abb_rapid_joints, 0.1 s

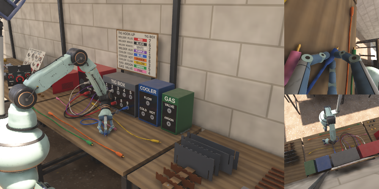R joints 6 49 98 137 -65 35, 371 -198 18, -47 -59 -66, -88 28 38, 16, tips 0 -15 145, 13 8 146, -14 11 147. Torso joints 276. Base. Camera -529 -1393 782, 68 66 -33, 70 -71 1
MoveAbsJ [5.6,48.5,97.8,136.9,-65.2,35.5], vmax, fine, tool0;
g_MoveTo 16.5;
Set_thumb [0.0,-14.9,144.9];
Set_index [13.5,7.6,146.0];
Set_middle [-14.4,11.4,146.9];
Set_torso [276.1];
Set_base [0.0,0.0,0.0];

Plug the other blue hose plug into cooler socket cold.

MoveAbsJ [5.8,49.1,97.8,137.3,-64.9,35.1], vmax, fine, tool0;
g_MoveTo 0.8;
Set_thumb [0.0,-1.9,137.9];
Set_index [-5.5,-3.4,133.0];
Set_middle [6.6,-3.6,132.9];
